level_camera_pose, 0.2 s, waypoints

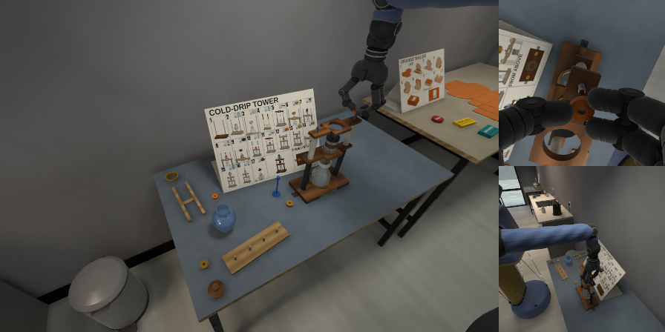R 381 419 729, 1 100 -1, 67 -1 -74, 11, tips 0 -19 159, 15 14 160, -15 14 160. Base. Head -10 43. Camera 773, 0 69 73, 100 0 0
R595605432501600499567499426011t500500500i500500500m500500500 B500500500 E500500

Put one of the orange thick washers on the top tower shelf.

R596606434503600496567495426000t500503499i500497498m500497498
